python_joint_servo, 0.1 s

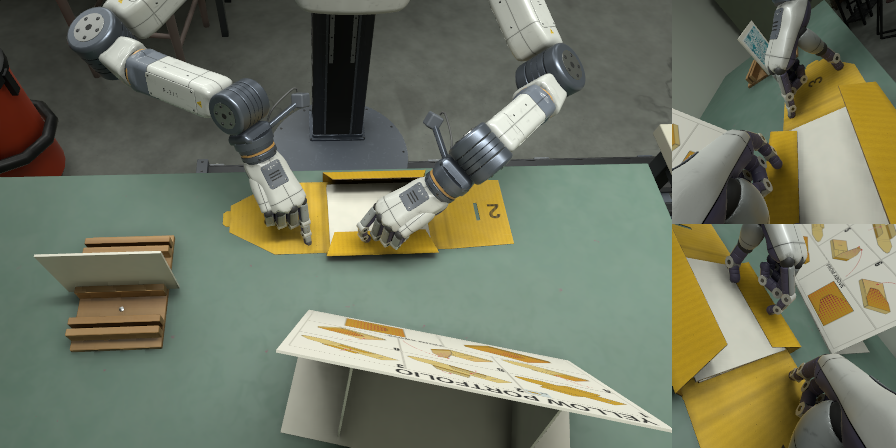R joints 62 46 -65 107 58 -66 25, 566 -140 10, 0 -1 -100, 85 53 0, 76, tips 15 -15 121, 15 108 123, 6 44 74, -10 40 67, -21 39 60. L joints 61 25 -53 81 79 -68 -28, 614 31 21, 4 -10 -99, -34 93 -11, 41, tips 15 -9 117, 15 -86 118, 6 -44 74, -10 -40 66, -21 -39 60. Torso joints 565. Camera 1067 -108 832, -50 5 -86, 5 100 3
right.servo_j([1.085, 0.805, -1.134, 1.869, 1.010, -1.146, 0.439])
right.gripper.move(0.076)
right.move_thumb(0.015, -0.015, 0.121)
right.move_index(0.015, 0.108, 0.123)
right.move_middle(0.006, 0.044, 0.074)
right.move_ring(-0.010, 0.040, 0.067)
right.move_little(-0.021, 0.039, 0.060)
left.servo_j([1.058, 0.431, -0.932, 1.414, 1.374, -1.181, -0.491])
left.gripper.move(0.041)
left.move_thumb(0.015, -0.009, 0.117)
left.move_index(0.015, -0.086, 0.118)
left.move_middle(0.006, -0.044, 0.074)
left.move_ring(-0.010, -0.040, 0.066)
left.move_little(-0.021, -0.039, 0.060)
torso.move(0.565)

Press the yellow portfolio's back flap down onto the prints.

right.servo_j([1.045, 0.814, -1.146, 1.868, 0.970, -1.099, 0.451])
right.gripper.move(0.061)
right.move_thumb(0.019, -0.008, 0.123)
right.move_index(0.016, 0.108, 0.123)
left.servo_j([1.068, 0.441, -0.935, 1.453, 1.356, -1.200, -0.439])
left.gripper.move(0.040)
left.move_thumb(0.011, -0.009, 0.117)
left.move_middle(0.006, -0.043, 0.075)
torso.move(0.564)
